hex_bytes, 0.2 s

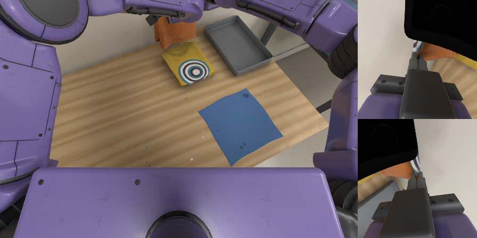R 58 398 646, -37 54 76, -24 -84 48, 6. L -53 399 588, -37 54 76, 24 84 -48, 6. Base. Head 0 68. Camera 652, 0 93 37, 100 0 0

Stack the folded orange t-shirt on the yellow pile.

8127ED8767E6807813F257EB80B87380C7FB80CF20800800800800800
